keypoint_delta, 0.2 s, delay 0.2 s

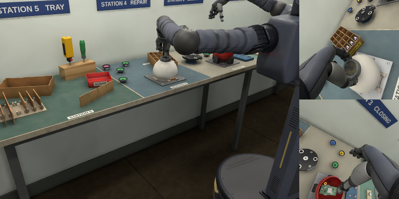R 419 244 1642, 0 100 0, -41 0 91, 96, tips 15 -12 123, 21 106 124, 4 106 125, -13 107 122, -28 104 102. L 89 400 1315, 0 100 0, -6 0 -100, 52, tips 15 -13 124, 24 -80 125, 6 -80 125, -10 -40 62, -21 -39 56. Base. Camera 522, 0 45 90, 100 -1 0

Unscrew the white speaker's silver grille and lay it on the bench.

R500500500 L500500499533500523466501478t501477496i499511498m500513497r500500496l500500497
